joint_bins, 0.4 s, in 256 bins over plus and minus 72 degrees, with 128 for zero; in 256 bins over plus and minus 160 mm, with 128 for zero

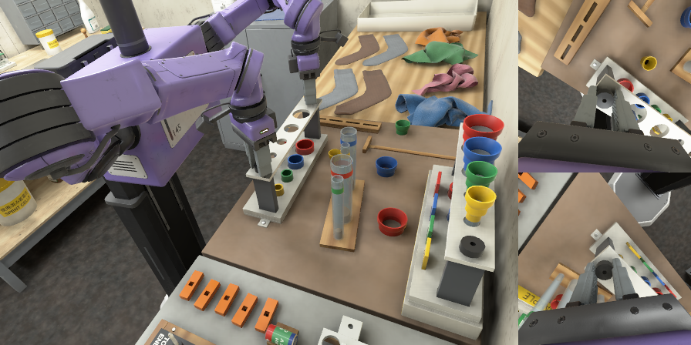R joints 134 39 64 131 -36 -86 56, 334 -94 150, 0 0 -100, -75 66 0, 27. L joints 117 63 76 131 -39 -110 -60, 375 201 150, 0 1 -100, 32 -95 -1, 27. Torso joints 720. Base. Camera 578 -599 583, -35 70 -63, 93 32 -16

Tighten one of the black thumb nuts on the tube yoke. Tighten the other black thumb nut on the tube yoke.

132 126 124 128 129 132 146 40 126 128 131 128 128 127 108 40 128 128 128 128
